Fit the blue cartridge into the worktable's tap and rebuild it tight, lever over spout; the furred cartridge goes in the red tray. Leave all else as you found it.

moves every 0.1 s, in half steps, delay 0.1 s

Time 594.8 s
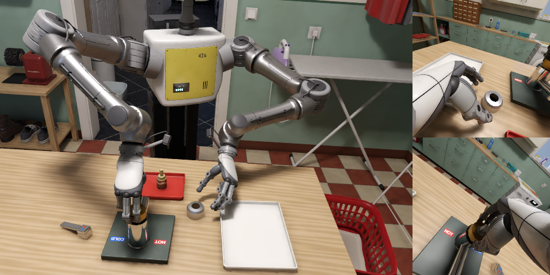C532 R465659414501600501486501401040t514523634i527580635m506579635r489543568e400564479 L513678452440571462446500584079t511496634i525402636m507401635r489456572e605620528

R502496501499618502500t503532490i497481496m500484495r500500497
R502496501498618504500t502524494i497486497m499488497r500500497
R502496501500618504500t501518496i498490498m500492498r500501497
R502496501501616503500t500513498i498492499m500495499r500501497
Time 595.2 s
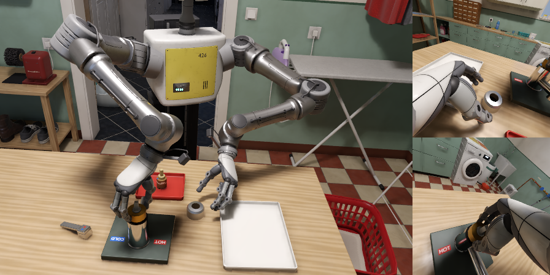C532 R465659414501600500417501444041t514522634i526579635m506579635r489543564e421565472 L513678452440571462446500584079t511496634i525402636m507401635r489456572e605620528

R500496500499616502500t500510498i499494499m501497499
R500496500499616502500t500508499i499495499m500498499r500501498e569564475
R500496500499618502500t500509499i499496499r500502499
R502496501500618500500t501515498i499494499m500495499
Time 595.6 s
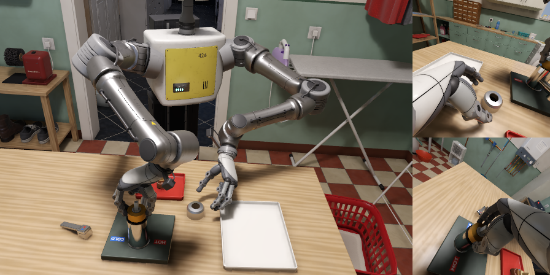C532 R465659413500600500403500523043t514520634i526579636m507579635r489545561e435575466 L513678452440571462446500584079t511496634i525402636m507401635r489456572e605620528

R499498502500616500500t501521495i499490498m500491497
R499498502500616500500t502525494i498486498m500488497
R499498502500616500500t501523494i498487497
R496498503500616500500t501521495
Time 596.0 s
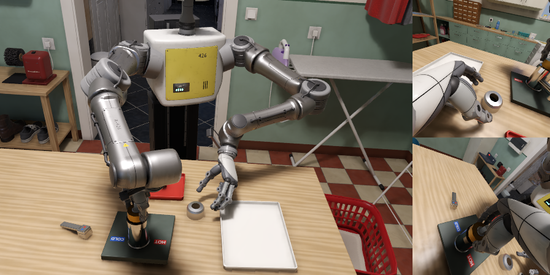C532 R465659413500600500451500587042t514522634i526580636m507580635r489546561e439589463 L513678452440571462446500584079t511496634i525402636m507401635r489456572e605620528

R498496504500584500500t501519496i498488498m500489497r499500499
R498496504501540498500t500517496i499489498m500490497
Rt500517496
R498496504498502499500t500516497m500491498
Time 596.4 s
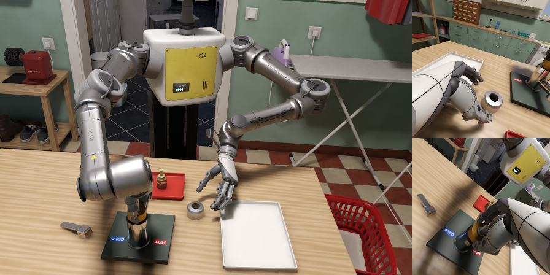C532 R465659413500600501497499600042t514522634i526580636m506580635r489546560e435597462 L513678452440571462446500584079t511496634i525402636m507401635r489456572e605620528

Rt500516497i498490498
R498496504t500517496
Rt500515497i498491499m500492498
Rt500507499i500496499m500496499
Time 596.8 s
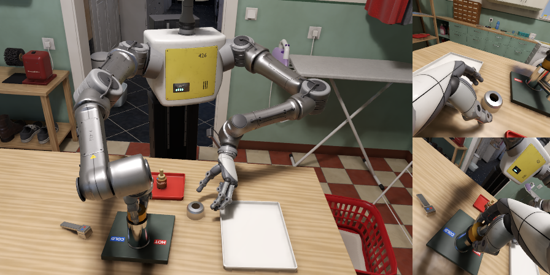C532 R465659413500600500498500600042t514522634i526580636m506580636r488546560e434597462 L513678452440571462446500584079t511496634i525402636m507401635r489456572e605620528

R498496504500498500500t500499500i501500500m501500500
R498496504500494500500m500501500
R498498504500488500500t500499500i500501500
R500498504498470499500m500501500
R502498505498448499500t500498500i500502500m500501500
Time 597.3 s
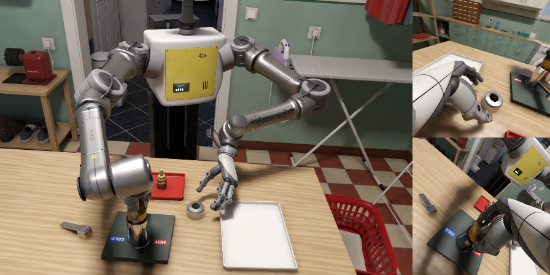C532 R465659413500600501493499600046t514520634i527581636m506582636r488546560e435597462 L513678452440571462446500584079t511496634i525402636m507401635r489456572e605620528

R504496506500422500500t499495500i500505500m500505500r500499502
R502496505499400502500t499495500i499505500r500499505e535454505
R502496505499388502500i499503500m500503500r501499506
R500496504499384502500t500499500r501499506
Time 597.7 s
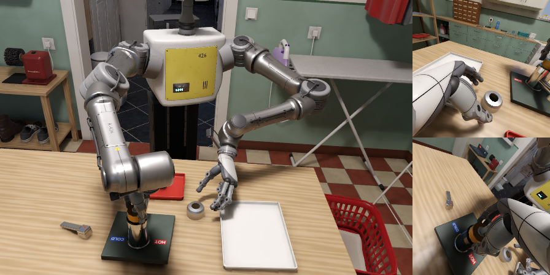C532 R465659413501600500445500583054t513516634i526586636m506587636r488545562e439590463 L513679452440571462446500584079t511496634i525402636m507401635r489456572e605620528

R500496504500384500500m500499500r500499505
R500496504500384500500r500499505
R500496504500384500500e464436521
R500496504500386500500
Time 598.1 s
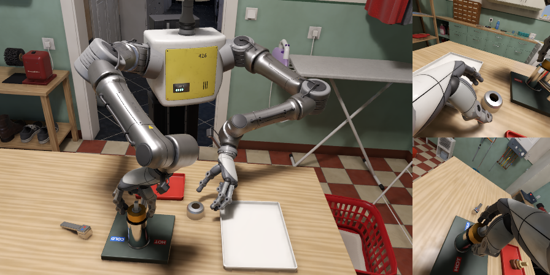C532 R465659413500600500401500515056t513515634i526587636m506587636r489544570e435576466 L513678452440571462447500585079t511496634i525402636m507401635r489456572e605620528

R500496504498386499500
R500496504498386499500
R500496504500386500500e418474528
R500496504500386500500
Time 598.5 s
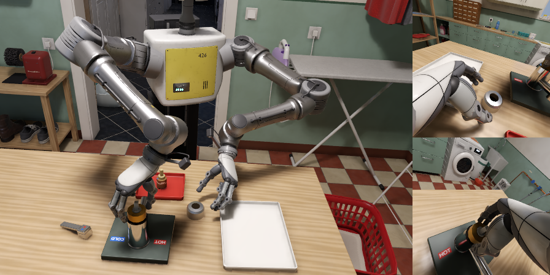C532 R465659413500600500422500437055t513515634i526587636m506587636r489544571e422565471 L513678452440571462447500585079t511496634i525402636m507401635r489456572e605620528

R498498504501386498500
R498498504499386497500e399514532
R496498503500396496500
R499498502502410496500
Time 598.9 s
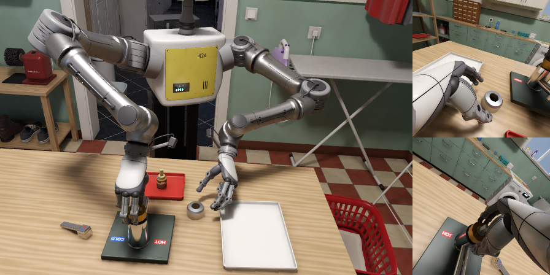C532 R465659414499600500494500400055t513515634i526587636m506587636r489544571e402564478 L513678452440571462447500584079t511496634i525402636m507401635r489456572e605620528

R498498499501420498500
R499496497499446497500
hold
hold
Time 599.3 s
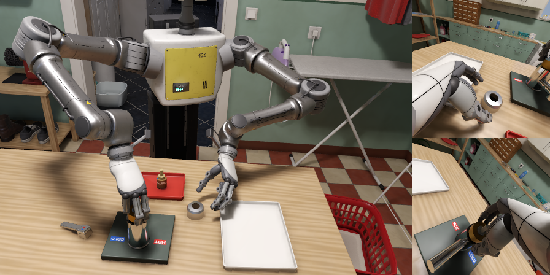C532 R465659414498600500548501412055t513515634i526587636m506587636r489544571e390570482 L513679452440571462446500584079t511496634i525402636m507401635r489456572e605620528

hold
Rt500501500i500499500m500498500
Rt501505500i500495500m500495500
R501498503500504500500m500494500
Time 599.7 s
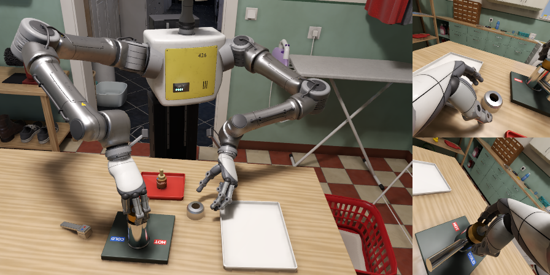C532 R465658414500600500549500413055t513515634i526587636m506586636r489544571e389571482 L513678452440571462446500584079t511496634i525402636m507401635r489456572e605620528

R501498503500510500500t501505500i500494500m500494500
R502498505500534500500t501504500i500499500
R502498505500564500500t500507499i499495499m500495498e559462483
R502498505499592502500t502525494i498486497m500486495r500500497
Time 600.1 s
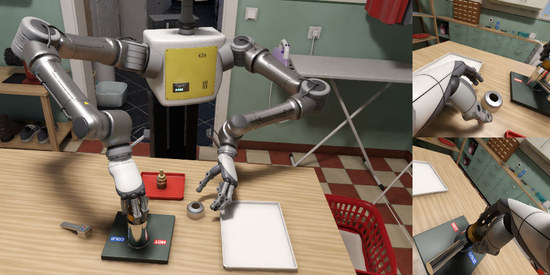C532 R465659413500600501540500408045t514520634i526582636m506581636r489544571e391569482 L513678452440571462446500584079t511496634i525402636m507401635r489456572e605620528

R503496504499608502500t504541485i497477494m500477491
R501496503499616502500t504543484i498476494m499477491r500500497e611484461
R502496501498618504500t504541485m499477492r500500497
R502496501500618504500t503537487i498480495m499480493r500500497
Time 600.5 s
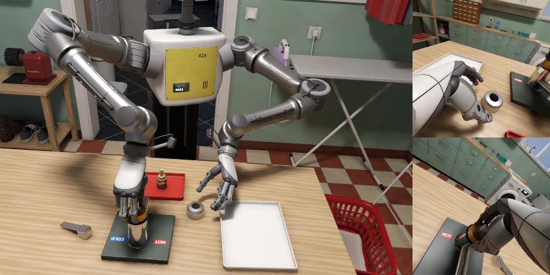C532 R465659414502600501470501405041t514523634i526580635m507579635r489544568e407562477 L513678452440571462446500584079t511496634i525402636m507401635r489456572e605620528

R502496501501618503500t502531491i498485497m500485495r500500497
R502496501499616502500t501522494i498489498m500489497r500501497
R502496501499616502500t501516497i498493499m500493498r500501497
R502496501499616502500t500512498i499495499m500495499r500501497e576558474
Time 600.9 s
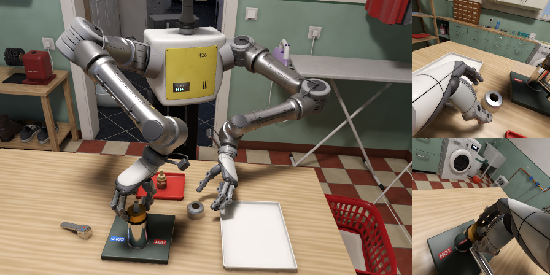C532 R465659414501600500409501458041t514521634i526579635m507578635r489544564e427567470 L513678452440571462446500584079t511496634i525402636m507401635r489456572e605620528

R500496500501618503500t500509499i499497500m500496499r500501497
R500496500502618501500t500508499i500498500m500497499
R500498500500618500500t500511498i500496499m500496498r500501499
R500498500500616500500t501514498i500494499m500493498
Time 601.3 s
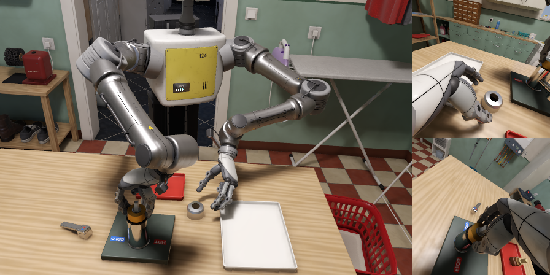C532 R465659413500600500408500539044t514520634i526580636m507579636r489545561e438579465 L513678452440571462446500584079t511496634i525402636m507401635r489456572e605620528

R499498502500616500500t501517496i499491498m500490497
R497498501500616500500t502524494i498487497m500486496
R496498503500610500500t501524494
R496496503500572500500t501523494
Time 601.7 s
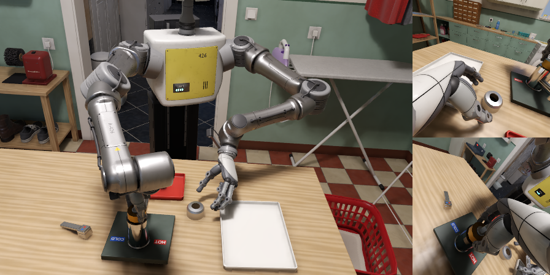C532 R465659413499600500466500594042t514522634i526581635m507580636r489546560e438594462 L513678452440571462446500584079t511496634i525402636m507401635r489456572e605620528

Rt501523495
R498496504499506497500t501523495r500501500
Rt501523495
Rt501521495i499488498
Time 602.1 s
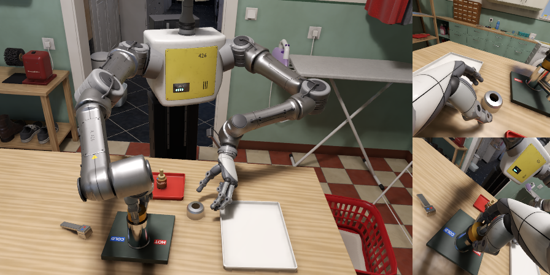C532 R465659413500600500498500600042t514522634i526581635m507580636r489546560e434597462 L513678452440571462446500584079t511496634i525402636m507401635r489456572e605620528

R496496503500500500500t500516497i499491499m500490498
R498496504500498500500t500505499i500497499m500497499
Rt500499500i499500500m500500499
R498496504500492500500i500501500m500501500
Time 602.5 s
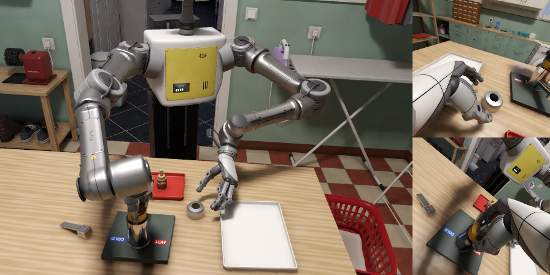C532 R465659413500600500497500600043t514522634i526581636m507581636r489547560e434597462 L513678452440571462446500584079t511496634i525402636m507401635r489456572e605620528

R498496504500482500500t500499500
R500498504500462500500i500501500m500501500
R502498505498442499500t500497500i500503500m500502500
R502498505498416499500t499494500i500505500m500505499r500498503e537464502
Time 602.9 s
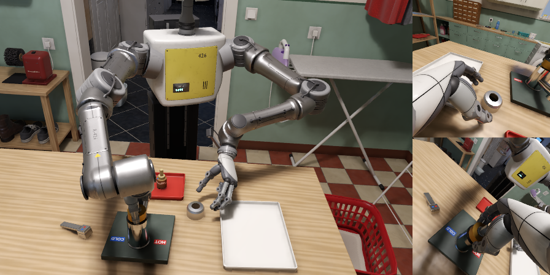C532 R465659413500600500483500599046t514520634i526583636m507583636r489547560e436596462 L513678452440571462447500584079t511496634i525402636m507401635r489456572e605620528

R502496505500396500500t499495500m500504499r500497506
R501496507499388502500i500501500m500502500r500497507
R501496507499386502500r500499506
R500496504499384502500m500499500r500500505
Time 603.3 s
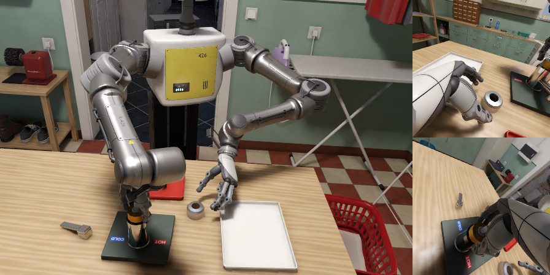C532 R465659413501600500425500566056t513515634i526587636m507587635r489544566e439585464 L513678452440571462447500584079t511496634i525402636m507401635r489456572e605620528

R500496504500384500500r500500503
R498496504500384500500e461438522
R500496504500386500500
R500496504500386500500
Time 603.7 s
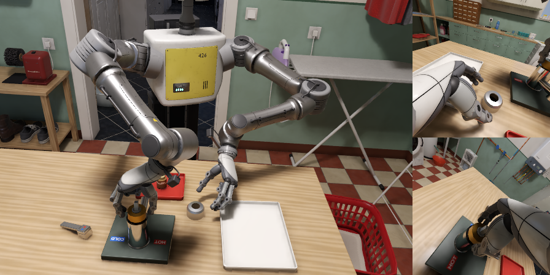C532 R465659413500600500400500499056t513515634i526587636m507587635r489544571e433570468 L513678452440571462447500585079t511496634i525402636m507401635r489456572e605620528

R500496504498386499500
R498498504498386499500
R498498504501384498500e406490531
R499498502501384498500
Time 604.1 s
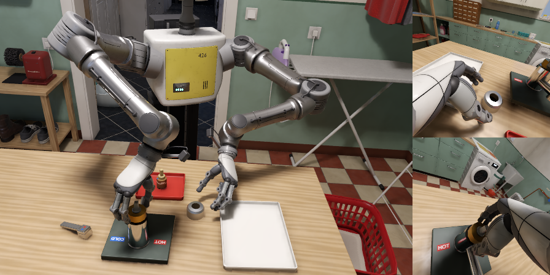C532 R465659413499600500441500419056t513515634i526587636m507587635r489544571e416563474 L513678452440571462447500585079t511496634i525402636m507401635r489456572e605620528

R500496504499388497500
R498498504499402497500
R497498501502416496500
R498498499502428496500
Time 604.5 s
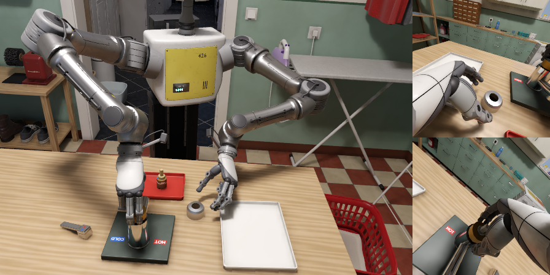C532 R465659414499600500517500401056t513515634i526587636m507587635r489544571e397565480 L513678452440571462447500584079t511496634i525402636m507401635r489456572e605620528

R499496497500454496500
hold
hold
hold
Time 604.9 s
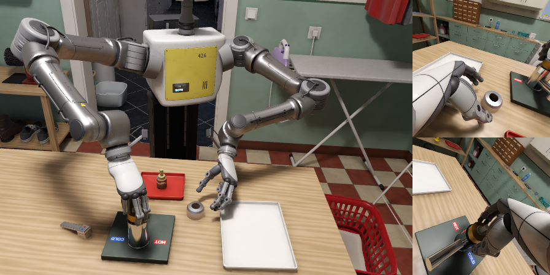C532 R465659413499600500550500413056t513515634i526587636m507587635r489544571e389571482 L513678452440571462446500584079t511496634i525402636m507401635r489456572e605620528

Rt500502500i500498500m500498500
R501498503500502500500t501505500i500495500m500495500
R501498503500504500500i500495500m500495500e511494494
R503496504500510500500t501505500i500494500m500495500
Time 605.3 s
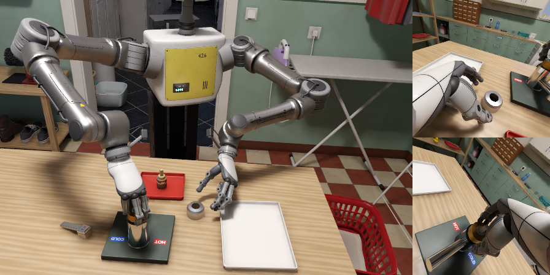C532 R465659413500600500549500413052t513517634i526585636m507584635r489544571e389571482 L513678452440571462446500584079t511496634i525402636m507401635r489456572e605620528

R502498505500534500500t501504500i500499500m500496500
R502498505499564502500t500499500i500499500m500499500
R500498504499592502500t501517496i499490498m500491497r500500499
R501496503499610502500t503535489i498480495m500481493r500500497
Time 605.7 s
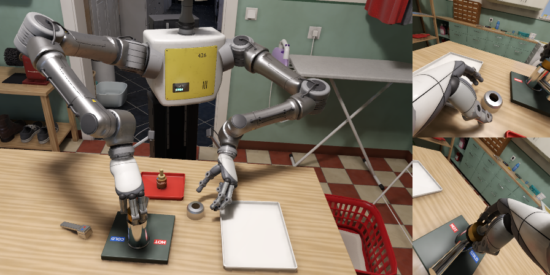C532 R465659414501600501527501404046t514520634i526583636m507582636r489544571e394566481 L513678452440571462446500584079t511496634i525402636m507401635r489456572e605620528

R502496501499616502500t505547481i497474493m499476491e613484462
R502496501498618504500t505544483i497476493m499478492r500500497
R502494501500618504500t505543484i497477494r500500497
R502496501500618504500t504537487i497481495m500483494r500500497
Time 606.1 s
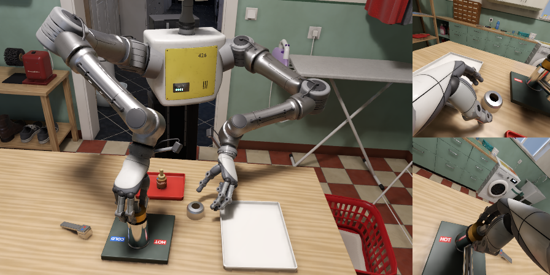C532 R465659414502600500451501413040t514522634i526579635m506578635r489544568e414561475 L513678452440571462446500584079t511496634i525402636m507401635r489456572e605620528

R500496500501618503500t502530491i497485497m500487496r500500497
R500496500499616502500t501521495i498490498m500491498r500501497e584550471
R500496500499616502500t501515497i499493499m500494499r500501497
R500496500499618502500t500511498i499495499m501496499r500501497
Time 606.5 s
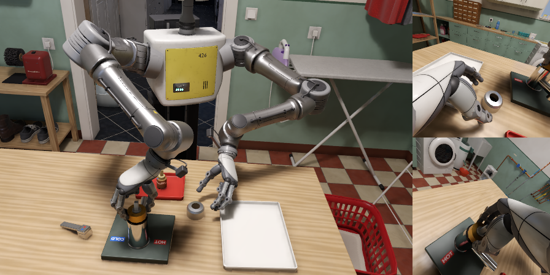C532 R465659413501600500402501478041t514521634i526579635m506579635r489544564e431568469 L513678452440571462446500584079t511496634i525402636m507401635r489456572e605620528

R498496499499618502500t500508499i499496500m501497499r500501498
R498496499500616500500t500507499r500502499
R499496502500616500500t500513498i499494499m500494498
R498498504500616500500t501520496i499491498m500490497
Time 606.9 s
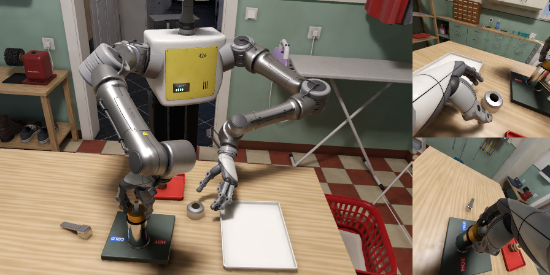C532 R465659413500600499418500557043t514521634i526580636m507580636r489546561e439582464 L513678452440571462446500584079t511496634i525402636m507401635r489456572e605620528

R498498504501618498500t501522495i499488497m500488496
R498498504501610498500t501522495
R498496504501572498500t501521495m500487496
R498496504t501521496
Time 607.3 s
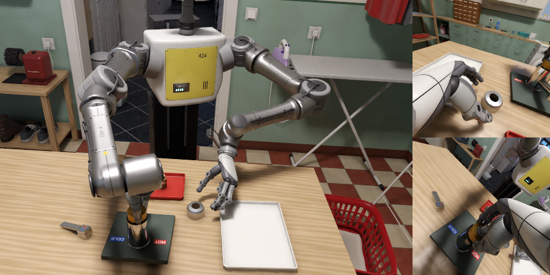C532 R465659413500600500485500599042t514522634i527580635m507581635r489547561e436595462 L513678452440571462446500584079t511496634i525402636m507401635r489456572e605620528

Rt501521495i498489498
Rt501520496m499488497r500500499
Rt501515497i498492499m499491498
Rt500505499i500497499m500497499r499500500
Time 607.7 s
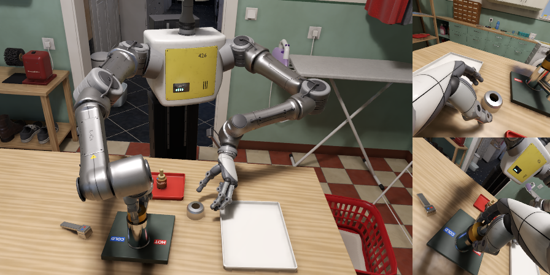C532 R465659413500600500497500600042t514522634i527580636m507581635r489547561e434596462 L513678452440571462446500584079t511496634i525402636m507401635r489456572e605620528

R498496504500498500500t500499500i501500500m501500500r500500501
R500496504500492500500m501500500
R500496504500482500500t500499500i500501500m501500500
R500498504500454500500t500499500m500500499
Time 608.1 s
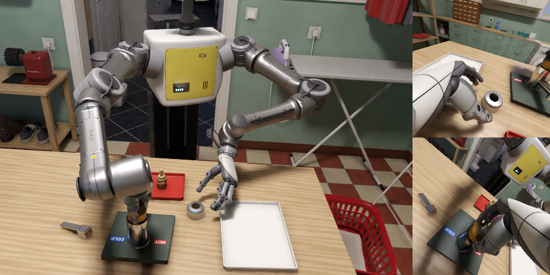C532 R465659413500600500495500600045t514521634i527581636m507582636r489547561e434596462 L513678452440571462446500584079t511496634i525402636m507401635r489456572e605620528

R500498504500426500500t500497500i499503500m500502500
R504498506499402502500t499494500i499505500m500505499r500499503e539458505
R504496506499390502500i499504500r500498506
R501494507499384502500m500502500r500497507
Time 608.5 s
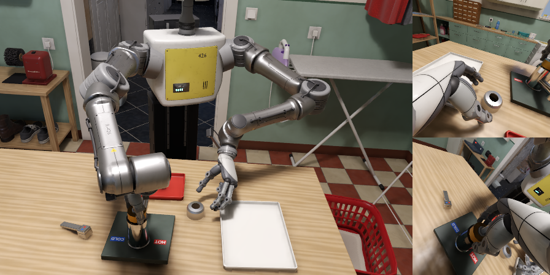C532 R465659413501600500450500587051t513518634i526584636m507585636r489546562e439591463 L513679452440571462446500584079t511496634i525402636m507401635r489456572e605620528

R499496506500384500500t500499500r500499505e498430514
R498496504500384500500m500499500r500499504
R500496504500384500500
R500496504499384502500r500500502
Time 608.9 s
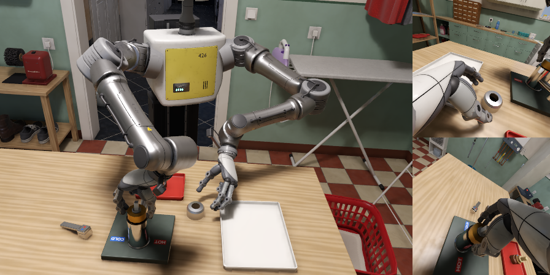C532 R465659413501600500402500522056t513515634i526586636m507587635r489544569e437575466 L513678452440571462447500585079t511496634i525402636m507401635r489456572e605620528

R500496504499384502500r500500501
R500496504500386500500
R500498504501386498500e421468527
R500498504501386498500
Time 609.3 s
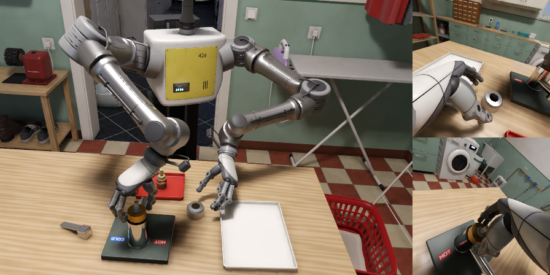C532 R465659413499600500418500442056t513515634i526586636m507587635r489544571e425564471 L513678452440571462447500585079t511496634i525402636m507401635r489456572e605620528

R500498504499384497500
R498498504499386497500
R496498503499394497500e409520528
R497496501499432497500
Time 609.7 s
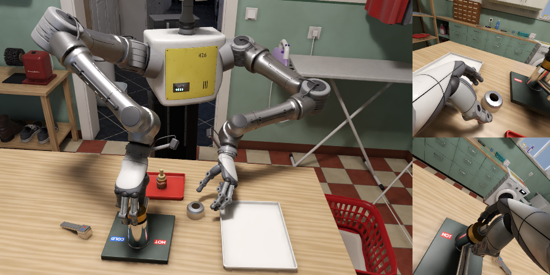C532 R465659414499600501488500401056t513515634i526586636m507587635r489543571e405562478 L513678452440571462447500584079t511496634i525402636m507401635r489456572e605620528

R500496500499474497500
hold
hold
Rt500502500i500498500m500498500
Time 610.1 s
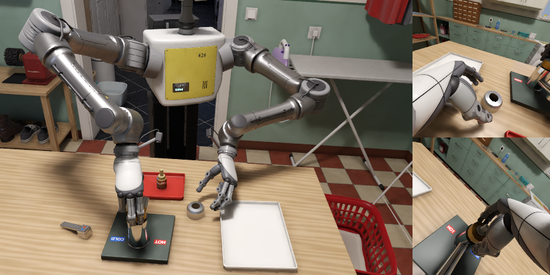C532 R465659414500600500518500402056t513515634i526586636m507587635r489543571e397564480 L513678452440571462446500584079t511496634i525402636m507401635r489456572e605620528

Rt501505500i500495500m500495500
Ri500495500
R501498503500504500500t501504500i500495500m500495500
R501498503500510500500t501504500i500499500m500495500
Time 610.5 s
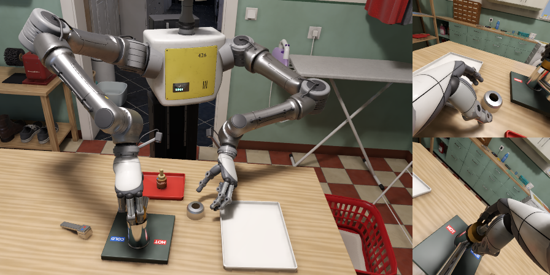C532 R465659414500600500518500402048t513518634i526583636m507583635r489543571e397564480 L513678452440571462446500584079t511496634i525402636m507401635r489456572e605620528

R501496503500514500500m500495500
R500496504500518500500t500507499i499495499m499497499
R502498505500526500500t502526494i498485497m499488496r500500498
R503498504499544502500t505543485i497476494m499480492r500500497
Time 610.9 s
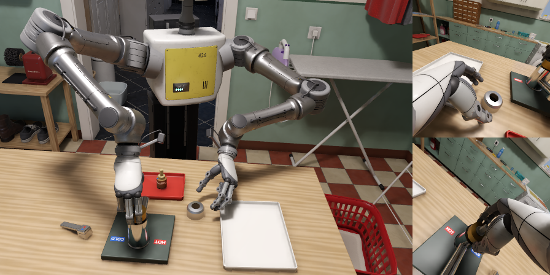C532 R465659413501600500509500400045t514520634i526582636m507580636r489543571e399563480 L513678452440571462446500584079t511496634i525402636m507401635r489456572e605620528

R503498504499564502500t505547481i497473493m499477491r500500497
R503496504499574502500t505548480i497472492m499476491r500500497
R504496502499576502500t505548480r500500497e578498475
R502498501499576502500t505548480r500500497
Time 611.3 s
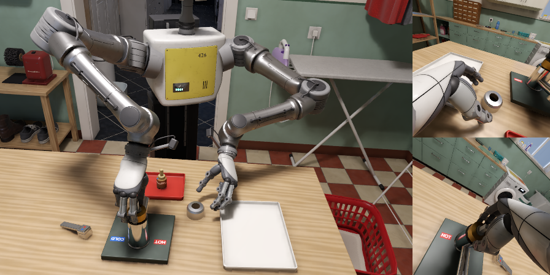C532 R465659414501600500469500405040t514523634i526580635m506578635r489544568e408562476 L513678452440571462446500584079t511496634i525402636m507401635r489456572e605620528

R502498501499576502500t505548479r500501497
R502498501499576502500t505548479r500501497
R502498501500576500500t505549479r500501497
R502498501500576500500t505548479r500501497e565526480
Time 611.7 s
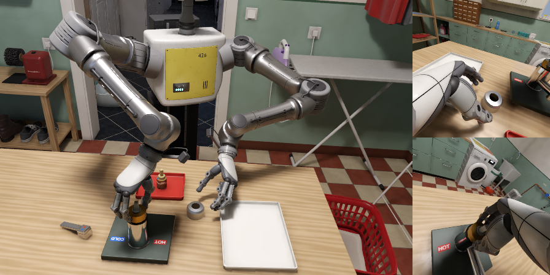C532 R465659414500600500424500434040t514522634i527579635m505578635r489544564e422563472 L513678452440571462446500584079t511496634i525402636m507401635r489456572e605620528

R500498500501576503500t505548479
R501498498501576503500t505548479r500501499
R501498498500576500500t505549479m501478491r500501499
R500498500498576499500t505548479
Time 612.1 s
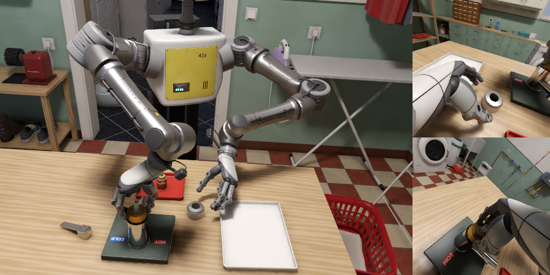C532 R465659414500600501401500483040t514522634i526579635m505578635r489545561e433569469 L513678452440571462446500584079t511496634i525402636m507401635r489456572e605620528

R498498499499576502500t505548479
R499498497499576502500t505548479
R499498497500576500500t505549479
R496498498500576500500t505548479m499477491
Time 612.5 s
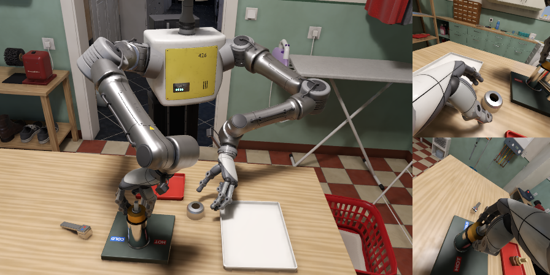C532 R466659414500600500407500536040t514523634i527579635m507578635r489546560e439578465 L513678452440571462446500584079t511496634i525402636m507401635r489456572e605620528

R496498498500576500500t504548479
R496498498500576500500t504548479
R496498498498576499500t504548480
R496498500498576499500t504548480
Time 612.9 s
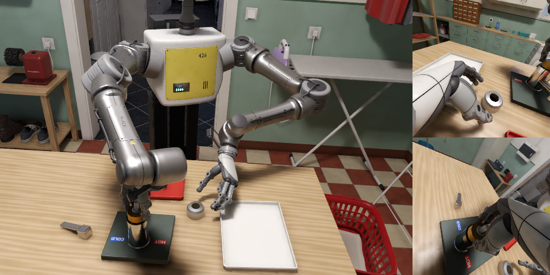C532 R466659413500600500438500578040t514523634i527579635m507578635r489546560e440588463 L513678452440571462446500584079t511496634i525402636m507401635r489456572e605620528

R496498500500574500500t504548479
R497498501500550500500t504548479m499475490
Rt505548479
Rt504548479
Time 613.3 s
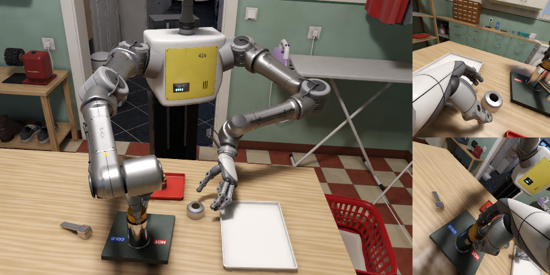C532 R465659413499600500478499598040t514523634i528578635m508581635r489546560e437595462 L513678452440571462446500584079t511496634i525402636m507401635r489456572e605620528

Rt505548479
Rt503537487i496481495m498479493 L502500501i500501500m500502500
R501498503t501513498i498493499m499493499 L495508497t501497500i500505500m500505500
R499498502500500500500t500499500i500501500m500500501 L487516494500502500500m500505500
